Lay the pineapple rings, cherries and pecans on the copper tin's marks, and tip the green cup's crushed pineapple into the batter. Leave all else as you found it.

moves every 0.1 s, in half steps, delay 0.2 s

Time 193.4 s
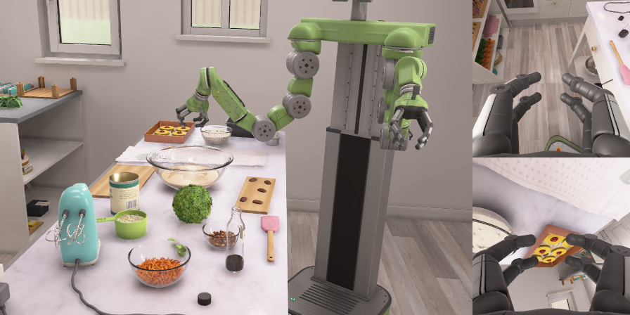C517 R457622753462585537415483451040t518472631i518528631m482528631r482472631e536621743 L627587585486571431402501520031t518524647i518477647m482476647r482523647e645606671

R565494378500458500500
R567494379500458500500
R568494381500456498500
R572494384501454496500
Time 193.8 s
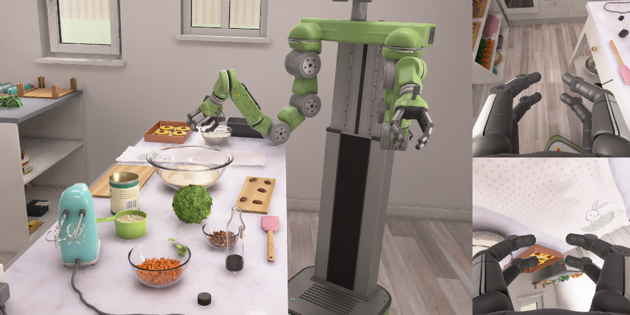C517 R470620727452584525433483428040t518472631i518528631m482528631r482472631e548621739 L628587585486571431402501520031t518524647i518477647m482476647r482523647e645606671

R576494385501454496500
R578494385503454495500
R579492387503454495500
R583494390503454495500
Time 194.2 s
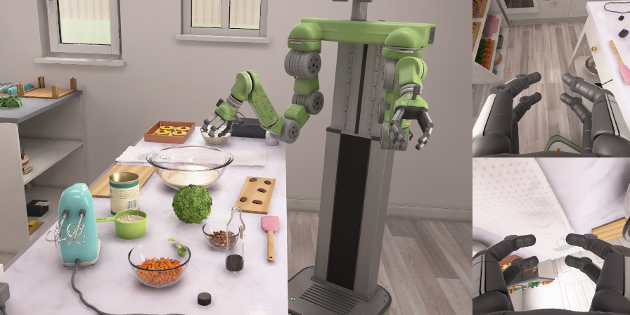C517 R485619702448585510460486410040t518472631i518528631m482528631r482472631e556619736 L628587585486571431402500520031t518524647i518477647m482476647r482523647e645606671

R585496392504454493500
R584504394505454493500
R586514395507454493500
R588528397507456493500
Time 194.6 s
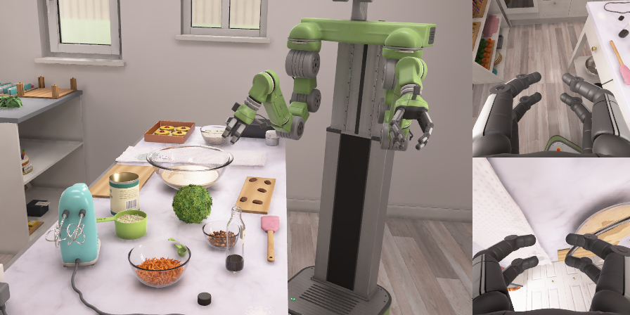C517 R502618679450587497490490401040t518472631i518528631m482528631r482472631e560615732 L628587585486571431402500520031t518524647i518477647m482476647r482523647e645606671

R585536401507458493500
R579538408509462494500
R572536416509466494500
R555528438505474495500
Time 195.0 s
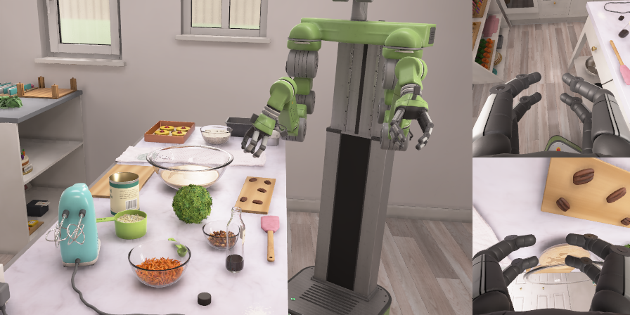C517 R519625657456589489519497402040t518472631i518528631m482528631r482472631e562616723 L628587585486571431402500520031t518524647i518477647m482476647r482523647e645606671

R536516460503484496500
R518508483
hold
hold
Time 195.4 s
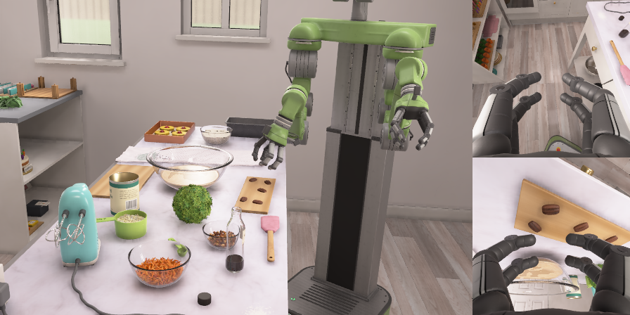C517 R527629647460591487531500405040t518472631i518528631m482528631r482472631e564616718 L628587585486571431402500520031t518524647i518477647m482476647r482523647e645606671

R500498502
hold
hold
R500500502
R499500504
